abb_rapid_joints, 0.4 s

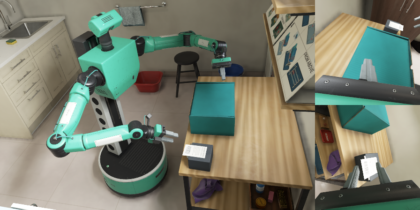R joints 57 67 -64 114 -106 32 -71, 632 -249 144, 63 57 -52, 56 13 82, 44. L joints 72 56 -63 94 -76 55 -31, 701 246 226, 42 -67 -61, -86 -51 -2, 0. Torso joints 582. Base. Camera 1202 -1040 1116, -50 62 -61, 83 54 -13
T_ROB_R: MoveAbsJ [57.4,67.4,-64.4,114.4,-105.9,32.0,-70.5], vmax, fine, tool0;
T_ROB_R: g_MoveTo 43.7;
T_ROB_L: MoveAbsJ [72.2,56.3,-63.1,93.6,-75.8,54.5,-31.1], vmax, fine, tool0;
T_ROB_L: g_MoveTo 0.0;
Set_torso [581.6];
Set_base [0.0,0.0,0.0];

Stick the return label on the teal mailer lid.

T_ROB_R: MoveAbsJ [54.9,68.0,-65.2,107.8,-96.4,25.5,-86.3], vmax, fine, tool0;
T_ROB_L: MoveAbsJ [72.2,56.3,-63.0,93.5,-75.6,54.7,-31.2], vmax, fine, tool0;
